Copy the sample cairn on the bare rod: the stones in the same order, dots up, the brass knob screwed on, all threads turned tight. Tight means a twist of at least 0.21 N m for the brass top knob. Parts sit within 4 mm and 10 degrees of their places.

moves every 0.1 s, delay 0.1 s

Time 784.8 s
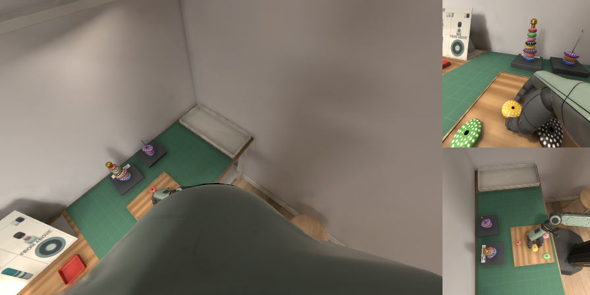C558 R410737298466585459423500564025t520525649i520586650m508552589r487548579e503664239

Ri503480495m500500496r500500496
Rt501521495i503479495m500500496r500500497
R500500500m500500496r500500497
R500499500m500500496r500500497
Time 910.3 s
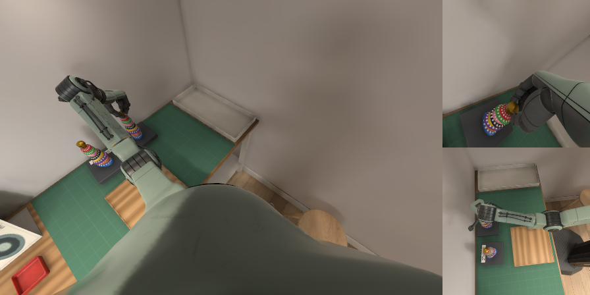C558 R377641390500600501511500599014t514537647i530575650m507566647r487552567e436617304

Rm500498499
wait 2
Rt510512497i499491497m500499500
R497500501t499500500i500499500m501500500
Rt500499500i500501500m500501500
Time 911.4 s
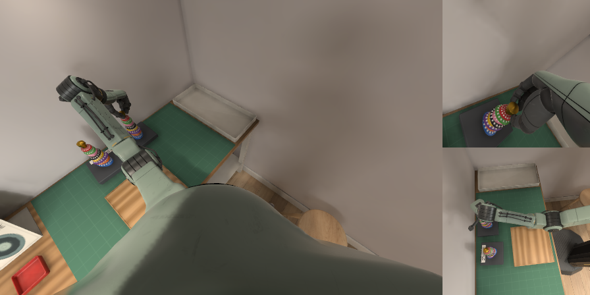C558 R378641390500600501511499599020t512534647i531578650m507568647r487552567e436617304

Rt508493501i500504500m501517503r500498506
Rt506496501m501510502r500499506
Rt502501501m500502501r500499506
Rr500499506
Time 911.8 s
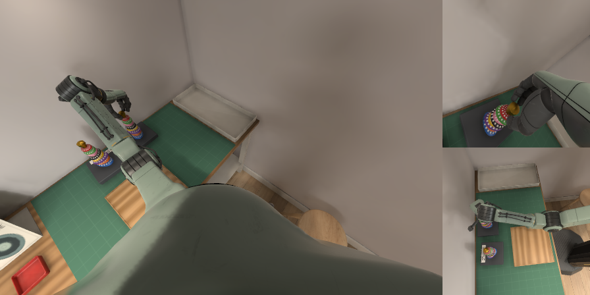C558 R377641390500600500511500599037t520527648i531582650m508584649r487550574e436617304

Rr500498505
hold
hold
R498499499500497500500m500501500
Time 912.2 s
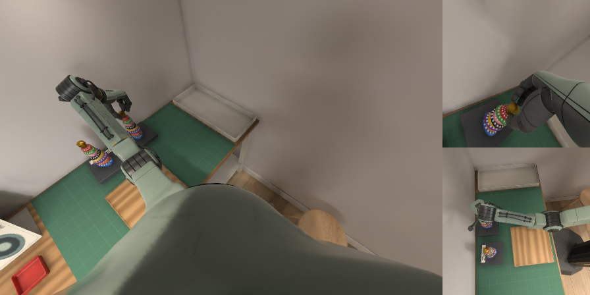C558 R377641390500600500511500599034t520529649i531582650m508583649r487548580e436617304

R495499499500494500500t500505499i500499500m500499500r500500499
R496500499500490499500t500502500r500501500
R499500499500486500500t500503499m501500500
R500500500500484500500t500506499i500497500m500498500r500500498
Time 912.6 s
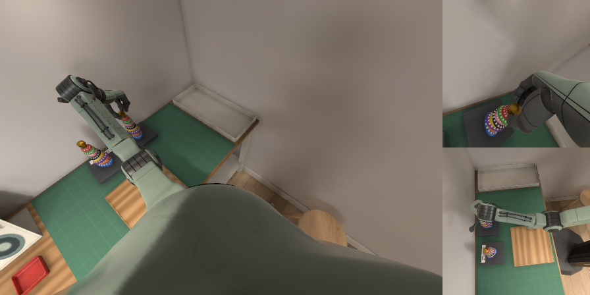C558 R376641389501600500499500600031t520532649i531582650m508582649r487549579e438618304

R501499501500483500500t501512498i499495499m500495499r500500496
R501500500500482500500t500511498
R501500501500482501500t499498501i500502501m500501501r500500502
R501499502499482501500t498496501i501503501
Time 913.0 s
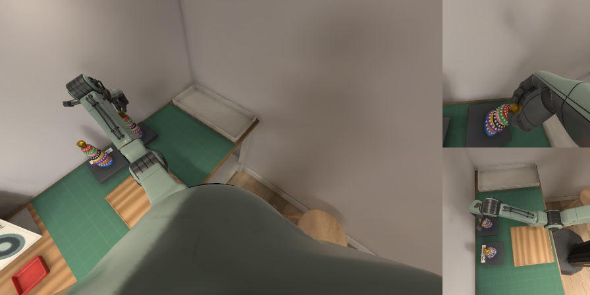C558 R376641389501600501472500596023t521535648i530577649m508579649r487549576e442622305

R502500503499482500500t497495501i501503501
R501500502500482500500t498497500
R500500499500482501500
R500500499500483501500t500501500
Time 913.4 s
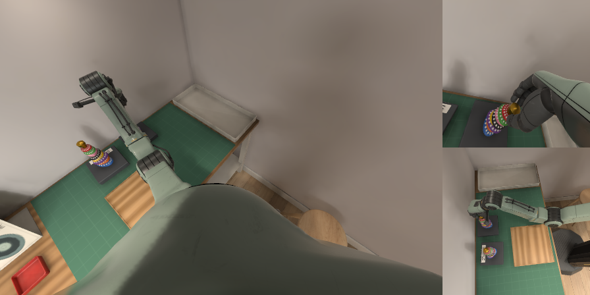C558 R376641389501600501446500584032t519530649i531581650m508581650r487549579e446622308

R500500500500485500500t500502500
R500500501499489500500
R500500500499493501500
hold
